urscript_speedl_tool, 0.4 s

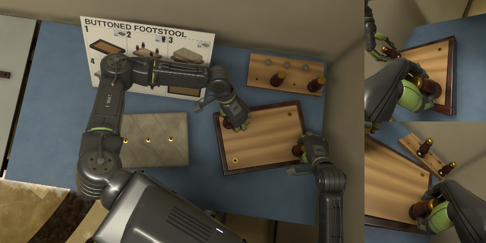R 406 1151 110, 0 100 -2, 9 2 100, 37, tips 14 22 124, 21 74 125, 4 75 125, -12 71 122, -28 73 109. L 165 1153 211, -1 100 0, -67 0 75, 37, tips 16 -22 124, 21 -75 125, 4 -74 125, -12 -70 122, -28 -72 109. Base. Camera 1236, 0 98 18, 100 0 0

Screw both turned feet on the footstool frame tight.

speedl(in_tool([-0.003, 0.006, -0.005, -0.03, 0.00, 1.98]), a=5) # right
rq_move(200) # right
set_thumb([0.003, 0.009, -0.002]) # right
set_index([-0.001, -0.008, -0.002]) # right
set_middle([0.002, -0.010, -0.002]) # right
set_ring([0.000, -0.007, 0.000]) # right
set_little([0.000, -0.008, 0.000]) # right
speedl(in_tool([0.000, 0.000, 0.000, -0.01, -0.02, 1.99]), a=5) # left
rq_move(197) # left
set_thumb([-0.001, -0.007, -0.003]) # left
set_index([0.000, 0.006, -0.001]) # left
set_middle([0.000, 0.005, -0.001]) # left
set_ring([0.000, 0.004, 0.000]) # left
set_little([0.000, 0.004, 0.000]) # left
set_base([0.000, 0.000, 0.000])
